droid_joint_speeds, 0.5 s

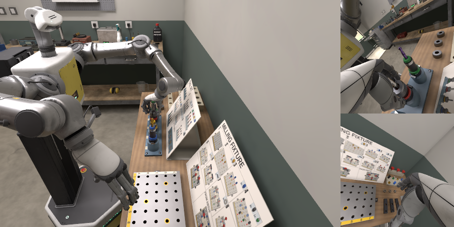R joints 46 133 -61 109 -82 44 -141, 413 -618 294, 0 0 -100, 81 -59 0, 104, tips 9 -10 133, 25 112 135, 7 113 135, -11 113 131. L joints 99 20 -103 69 -56 100 22, 522 -4 127, 1 1 -100, 79 -62 0, 48, tips 13 -18 134, 25 -83 135, 6 -83 135, -12 -84 132. Torso joints 687. Base. Camera 524 -953 735, 8 83 -55, 100 -10 0

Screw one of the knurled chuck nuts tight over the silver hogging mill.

[0.00, 0.00, -0.01, 0.00, 0.00, -0.01, -0.01, 0.00, 0.000, 0.000, 0.000, 0.000, 0.000, 0.000, 0.000, 0.000, 0.000, 0.000, 0.000, 0.000, -0.21, 0.47, 0.08, 0.33, 0.52, -0.88, 1.57, 0.54, 0.000, 0.000, 0.000, 0.000, 0.000, 0.000, 0.000, 0.000, 0.000, 0.000, 0.000, 0.000, 0.000, 0.000, 0.000, 0.000]
